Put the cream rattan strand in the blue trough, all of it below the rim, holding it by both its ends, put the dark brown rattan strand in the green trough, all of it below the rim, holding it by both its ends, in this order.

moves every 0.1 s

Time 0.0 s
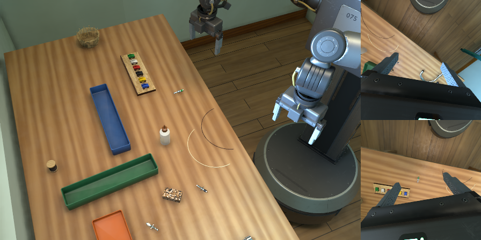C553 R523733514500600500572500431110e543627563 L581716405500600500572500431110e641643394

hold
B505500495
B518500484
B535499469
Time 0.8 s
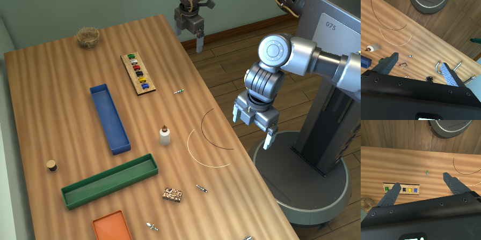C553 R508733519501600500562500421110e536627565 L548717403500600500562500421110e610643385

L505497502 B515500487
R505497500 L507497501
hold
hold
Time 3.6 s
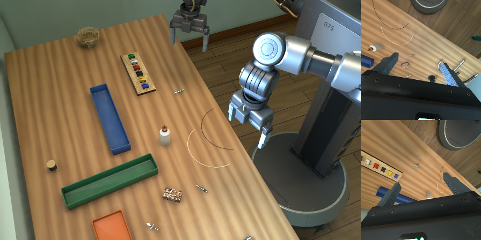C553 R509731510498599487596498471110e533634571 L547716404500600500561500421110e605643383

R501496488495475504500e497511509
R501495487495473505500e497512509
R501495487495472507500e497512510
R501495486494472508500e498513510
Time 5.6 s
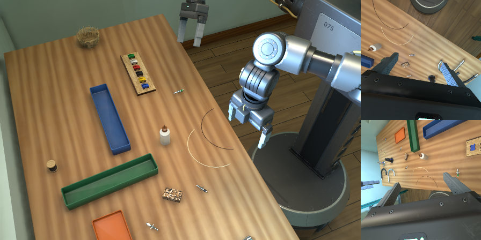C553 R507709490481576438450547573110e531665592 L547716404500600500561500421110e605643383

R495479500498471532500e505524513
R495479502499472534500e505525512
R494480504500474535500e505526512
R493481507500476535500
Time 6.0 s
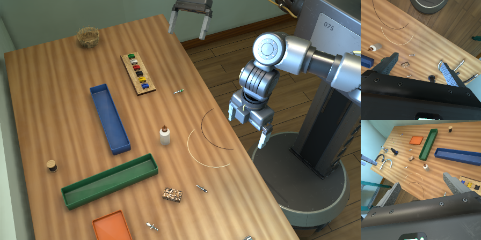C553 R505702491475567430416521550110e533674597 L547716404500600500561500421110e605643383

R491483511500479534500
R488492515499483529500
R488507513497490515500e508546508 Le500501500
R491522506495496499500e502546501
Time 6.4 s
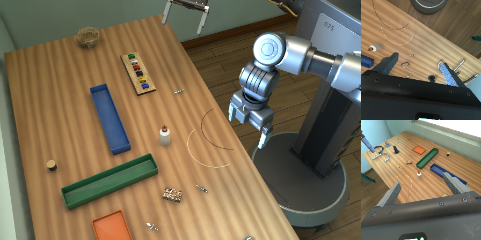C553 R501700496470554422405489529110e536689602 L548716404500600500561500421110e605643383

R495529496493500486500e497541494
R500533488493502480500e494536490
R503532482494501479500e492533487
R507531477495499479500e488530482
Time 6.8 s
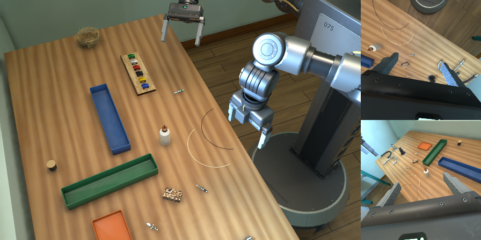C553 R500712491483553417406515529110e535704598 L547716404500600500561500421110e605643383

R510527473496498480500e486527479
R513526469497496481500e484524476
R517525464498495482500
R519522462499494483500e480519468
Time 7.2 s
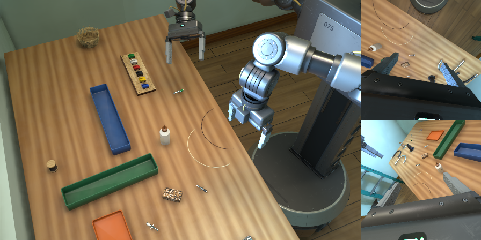C553 R506722479501552415411539523110e528713589 L547716404500600500561500421110e605643383

R522520460500493484500e479514466
R524518461502491485500e479509465
R526517461503491487500e479505464
R527515462505490488500e478500462
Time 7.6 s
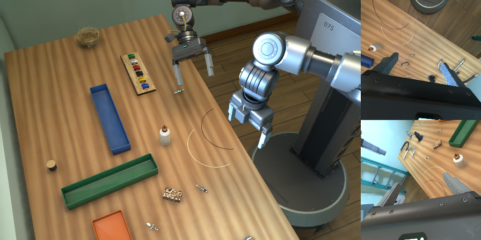C553 R515729463520553417418556515110e520718575 L547716404500600500561500421110e605643383

R527514464507491490500e479496462
R527513467508491492500e479491461
R526513471509491494500e481487463
R525513474510491495500e482483463
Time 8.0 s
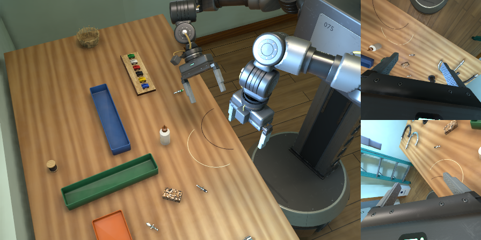C553 R525734451536558427423563512110e512715561 L547716404500600500561500421110e605643383

R523512478511492497500e483479462
R520513481512493498500e485477464
R517513485513494500500e487474466
R513513489514495501500e489471467
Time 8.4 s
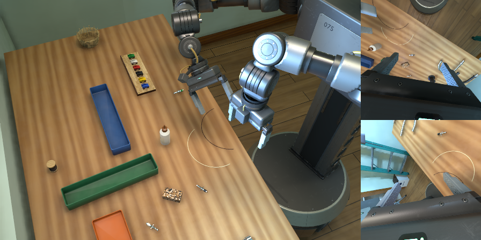C553 R533740444544568441423562515110e506706547 L547716404500600500561500421110e605643383

R510512493514496503500e491469469
R506512496514497504500e493468471
R501511498514498505500e495468472
R497510501514499506500e498464475
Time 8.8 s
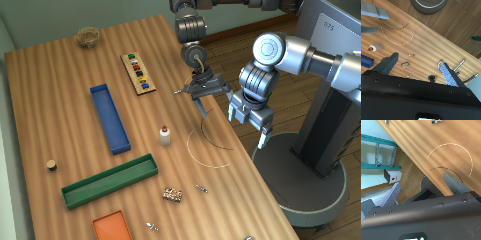C553 R534744442543578455420556522110e503695535 L547716404500600500561500421110e605643383

R494509504514499506500e499465476
R490508506513500507500e500466480
R487506507512502507500e502466483
R484505509512503508500e503465485
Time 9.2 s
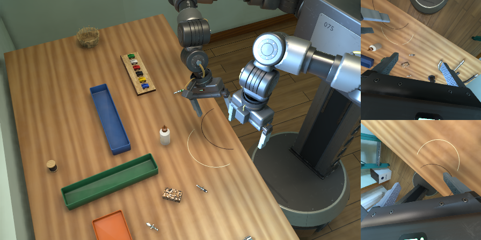C553 R530747444534589470416543532110e503681527 L547716404500600500561500421110e605643383

R482503511512503509500e504467486
R481500511511503509500e506468485
R480499511510504509500e506470489
R479497512509504508500e507472490
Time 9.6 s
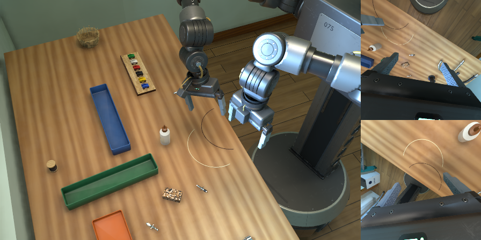C553 R523748449522596482413528541110e505669522 L547716404500600500561500421110e605643383

R478496513509505508500e507474491
R479495513508505508500e508475492
R480494512507505508500e508477493
R481493512506504507500e508479494
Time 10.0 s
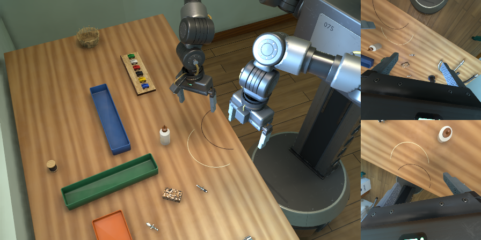C553 R515746454512599491414515549110e508660519 L547716404500600500561500421110e605643383

R482492511506504506500e507481495
R484493511505504506500e507483496
R485493509504503505500e506486496
R488494508503503505500e506487497
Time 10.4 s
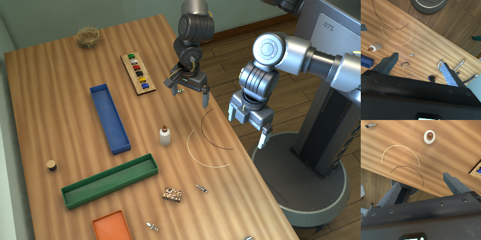C553 R508743457505600497416506554110e511653518 L547716404500600500561500421110e605643383

R489494507503503504500e505489497
R492495506503502503500e504491498
R494496504502502502500e503494498
R496498503
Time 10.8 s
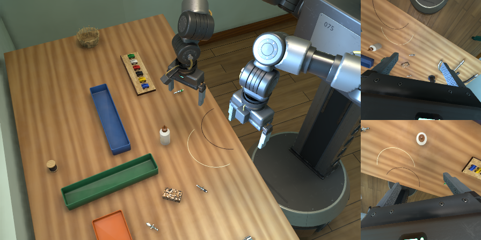C553 R506741459501600500417501556110e512650517 L547716404500600500561500421110e605643383

hold
hold
hold
R501501499500500501460 L500503501500508500460e502494503
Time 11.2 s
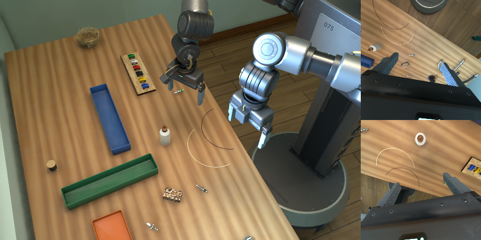C553 R505741460500600500418500557110e512649517 L547716404500600500561500421110e605643383

R502503498500500501460 L499506502500517500460e503489507
R503506497500500501460 L498511504500529500460e501491508
R503508497500500500460 L497514506500537500460e498497507
R503509496500500500460 L496518507500542500460e496502505
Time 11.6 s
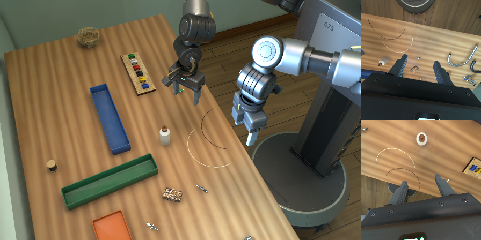C553 R506744459500600500418500557063e512650516 L547720405500600500525500403060e605641386

R502509495500500500470 L496520506500543500473e495503505
R503509495 L497522506500544500500
R504510495 L497522507500545500500
R504510496 L496523507500545500500
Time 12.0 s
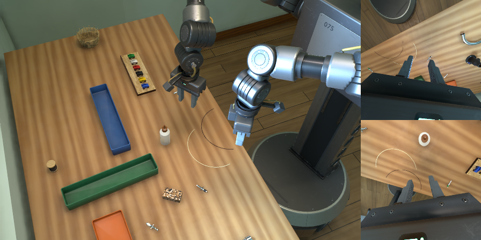C553 R507747457499600500418500557040e511652514 L545729408500600500466500406041e603642388

R504511496 L496524506500544500500
R503511496 L496525506500544501500e493505508
R504512495 L496525507500544501500
R503512496 L496526506500545500500
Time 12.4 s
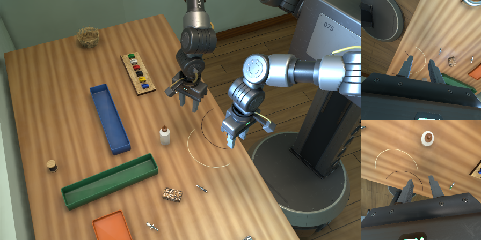C553 R508752455500600500418500557040e511655511 L543738410500600500420500440041e601644391

R504512496 L497527507500545500500
R503513496 L496527506500544500500e490515504
R503514496 L496527506500544500500e490520500
R503515496 L497528505500544500500e490524498
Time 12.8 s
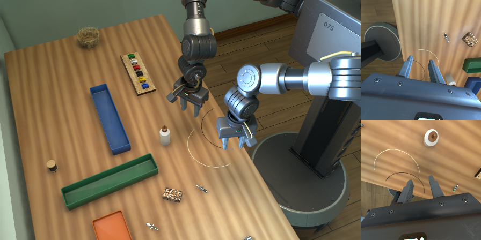C553 R510757454500600500418500557040e510659509 L542749413500600500400500495041e596650393

R503516497 L497528504500544500500e491525497
R502516497 L497528505500545500500e491526497
R502517498 L497527505500545500500e492524498
R502517497 L498528504500545500500e493523499
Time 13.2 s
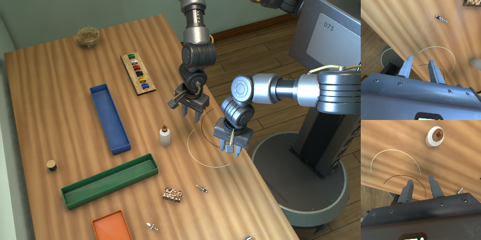C553 R510763453499600500418499557040e509663506 L541759414500600500411501546041e593660392

R502518498 L498527503500544500500e494524498
R502519498 L499527502500544500500e494526497
R501520499 L499526502500541501500e495523498
R501522499 L499527502500529500500e496522499
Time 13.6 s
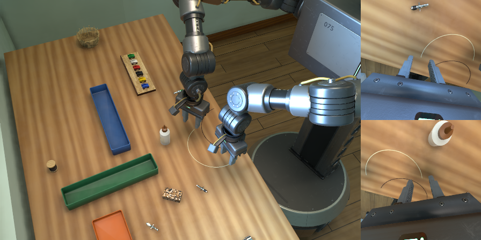C553 R511771452500600500418500557040e509668504 L540770415500600500456500590041e590669392

R500522500 L499525501500515500500e496524499
R501516500 L500517500
L500507500
hold
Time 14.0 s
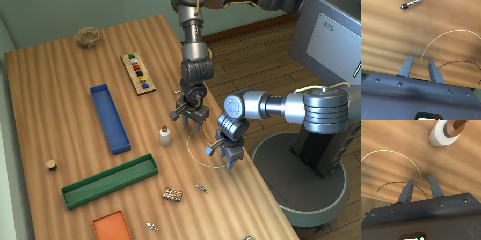C553 R511777452500600500418500557040e508672503 L540776415501600500463500593041e589676392

hold
hold
hold
R500500500500499500480 L500501500500500500480
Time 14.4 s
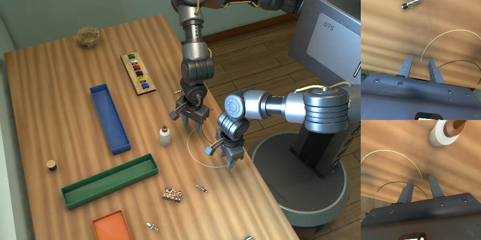C553 R511776452499600500418500557040e508672503 L540776416500600500463500593041e589676392

R500502500 L500502500
R500504501 L501504501
R501505501 L501505501501500501500
R501506502500501499500 L501506502
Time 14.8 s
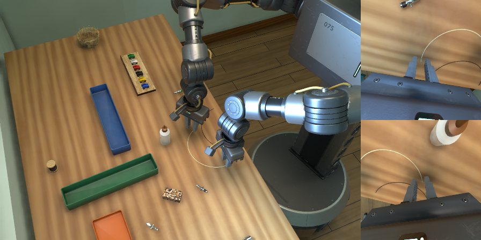C553 R511778452499600500417500556020e508673503 L540778416500600500463500593021e589677392

R502506502 L501506502
R501506502 L501506502
R501505502e498508503 L501505502
R501505503e497512505 L501505502
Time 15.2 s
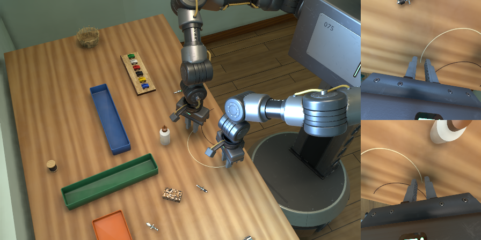C553 R512780453500600500418500557020e508675503 L541780417500600501463499593021e589679391

R501505502 L501505502
R501505502 L501506501
R501506501 L500506501
R501506501 L500506500e499508501
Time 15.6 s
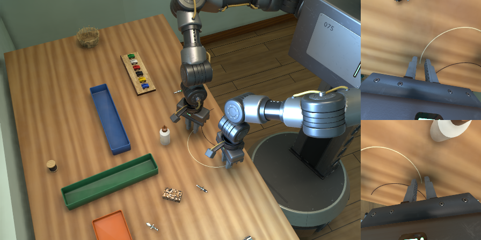C553 R512782453500600500418500557020e507678504 L541782417499600501463499593021e589680392

R500506500 L500506500e500510498
R500505500 L501506500e501511497
R500506500 L500506500e500508498
R500504500 L500504500e499504500
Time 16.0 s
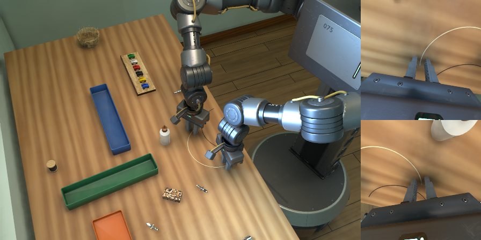C553 R512784453500600500418500557020e507680504 L541784417500600501463499593021e589684391

R500504500 L500504500e499502501
R501506500 L501506501e500506502
R501506500 L500506500
R500500500e500499500 L500500500
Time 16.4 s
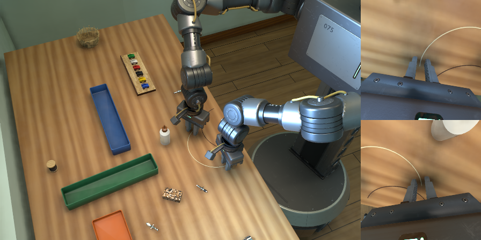C553 R512785454500600500418500557020e507681504 L541785417500600500463500593021e588685391

hold
hold
hold
hold
hold
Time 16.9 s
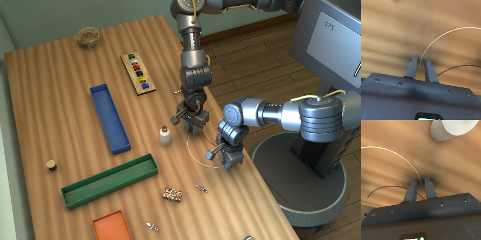C553 R512785454500600500418500557020e507680504 L541785417499600500463499593021e588684392

R501501500 L501501500
R501502500 L501502500
hold
hold
R501502500501500500497 L501502500500500499497
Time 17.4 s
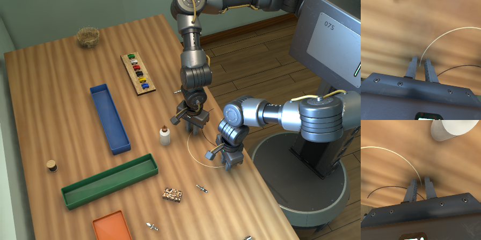C553 R512785454500600500418500557020e507680504 L541785417499600500463499593021e588684392

hold
R501502500500500500496 L501502500499500499500
L500502500500500499497
R499502501500500500497 L500502500500500499500
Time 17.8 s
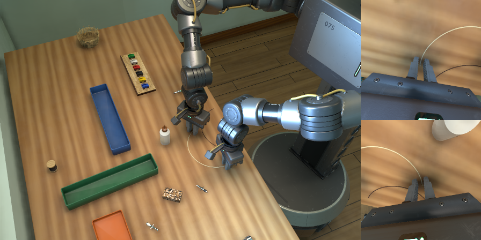C553 R512785453500600500418500557016e507680503 L541785417500600500463500593014e588684392

L500502500500500500497
R500502500501500500497
L500502499500500500497
R500502501500500500497
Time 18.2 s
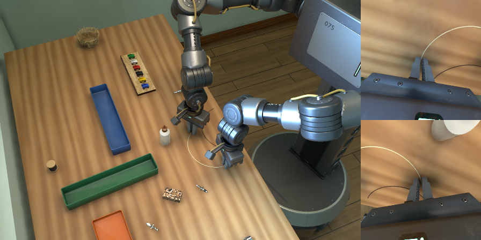C553 R512785453500600500418500557004e507680503 L541785417500600500463500593007e588684392

L500502499500500499497
R499502501500500500497
hold
R499501500 L499501499
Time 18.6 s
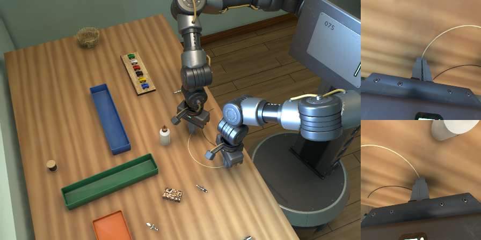C553 R512785454500600500418500557000e507680503 L541785417501600500463500593002e588684392

R499493500501500500500 L499493499
R499482500501499499500 L499482499500501501496
R497466498500495500500 L500466498500503501500
R495457498500491500500 L502457497500505501500
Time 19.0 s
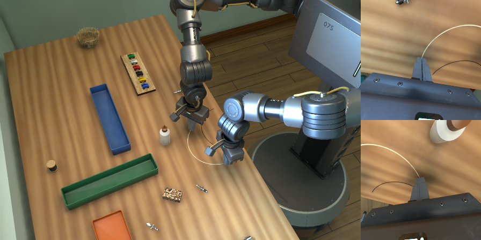C553 R511779453501600501416500555000e507676504 L541780417500600500465500594000e589680391

R493458498500486500500 L503458496500507500500
R492465498500483500500 L503466496500509500500
R490473497500481500500 L503474495500510499500
R490478497500481500500 L503478495500510499500
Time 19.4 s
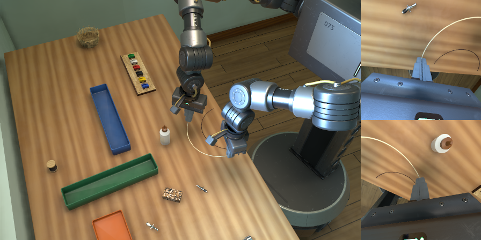C553 R508765453500600500407500536000e508666506 L542765415500600500475500597000e592669389

R490482497501480500500 L503481495500510500500
R491484497500480500500e505484496 L504484496500510500500
R491486496500481500500e504487496 L503486496500510500500
R490488496500481500500e502493498 L503488496500510499500
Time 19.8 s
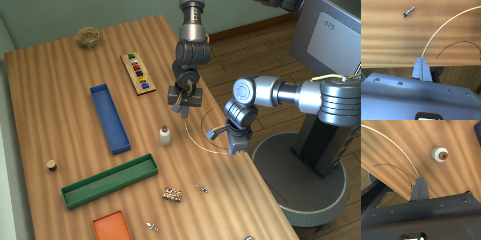C553 R504758451500600501400500508000e510660506 L543758413500600500490500599000e593663387

R490490495500481499500e501499498 L502489496500511500500
R490491495500481499500e501500497 L502490496500510500500
R491491494500481500500 L501491496500510500500
R491492493500482501500 L501492496500509500500
